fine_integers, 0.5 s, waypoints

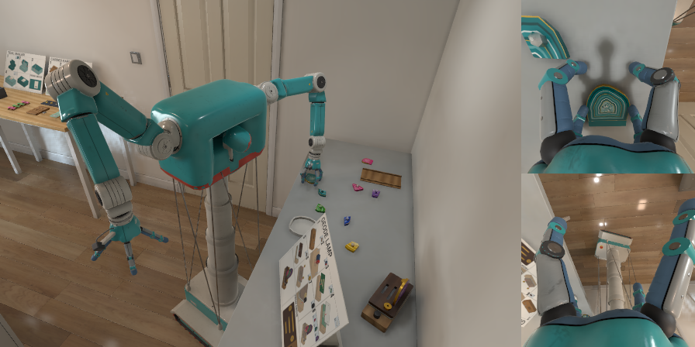R 201 -527 329, 0 2 -100, -86 50 1, 126, tips 0 -73 123, 96 0 109, 0 72 123, -95 0 110. L 201 482 20, 6 -19 -98, -46 -88 14, 88, tips 0 45 123, 46 0 124, 0 -56 122, -56 0 122. Base. Camera 882 -816 1058, -51 65 -57, 78 63 2
20142,-52697,32869,-15590,27162,215,12610,0,-7313,12278,9597,0,10869,0,7237,12323,-9484,0,10983,20127,48212,2012,28821,-6905,1584,8800,0,4511,12340,4553,0,12353,0,-5629,12246,-5593,0,12250,0,0,0

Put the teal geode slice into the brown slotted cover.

20132,-52694,32872,-15591,27164,217,12610,0,-7306,12282,9661,0,10886,0,7318,12297,-9688,0,10782,20152,48248,9242,30503,-7299,-96,7300,0,4585,12339,4590,0,12355,0,-829,11242,-816,0,11234,1,0,-1
